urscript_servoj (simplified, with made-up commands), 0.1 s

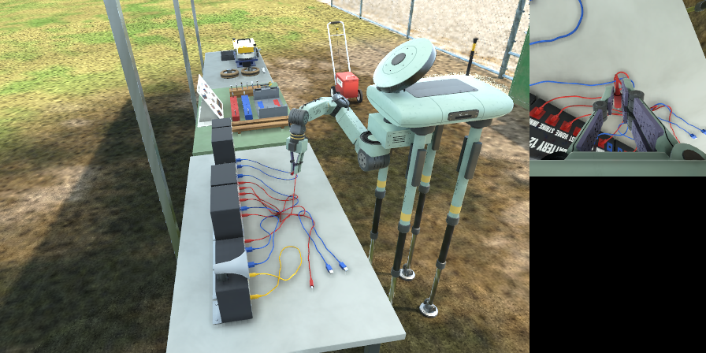R joints 82 110 -63 125 121 -89 4, 579 -44 956, 11 12 -99, -72 69 0, 12. Torso joints 571. Base. Camera 831 1345 1808, -7 -85 -53, -99 12 -7
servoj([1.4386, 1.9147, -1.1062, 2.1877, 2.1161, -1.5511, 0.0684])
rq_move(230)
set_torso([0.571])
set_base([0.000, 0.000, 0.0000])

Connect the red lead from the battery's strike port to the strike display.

servoj([1.5079, 1.9210, -1.1750, 2.1007, 2.0563, -1.5499, 0.1202])
rq_move(255)
